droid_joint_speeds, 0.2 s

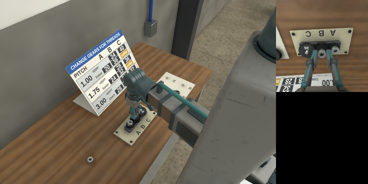R joints -78 90 42 42 0 -90 168, 167 530 83, 0 0 -100, -100 0 0, 25. Torso joints 680. Camera -281 200 833, 56 39 -73, 58 -82 1

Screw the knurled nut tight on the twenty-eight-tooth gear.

[0.00, 0.00, 0.000, 0.000, 0.00, 0.00, 0.00, 0.59, 0.000]
